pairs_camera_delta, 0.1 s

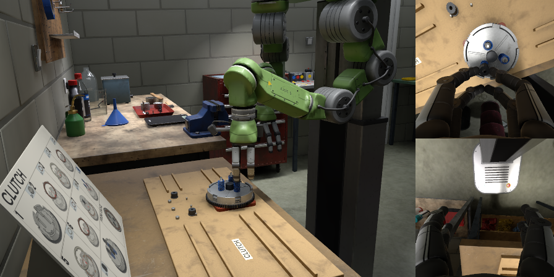R 212 20 1336, 4 96 26, 38 23 -90, 126, tips 18 -74 147, 18 74 147, -18 74 147, -18 -74 147. L 95 94 933, 4 97 26, 13 -26 96, 14, tips 18 14 147, 18 -16 146, -18 -7 143, -18 7 143. Base. Camera 430, -4 -96 -26

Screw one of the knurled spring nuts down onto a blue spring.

R: position x=+0 y=+0 z=+0 | L: position x=-5 y=+3 z=-9 rotation rx=+1.3 ry=+29.4 rz=+7.9 grip=-14 thumb thumb_x=+0 thumb_y=-8 thumb_z=-3 index index_x=+0 index_y=+12 index_z=-4 middle middle_x=+0 middle_y=+3 middle_z=-2 ring ring_x=+0 ring_y=-3 ring_z=-2 | base forward=+0 left=+0 turn_left=+0.0
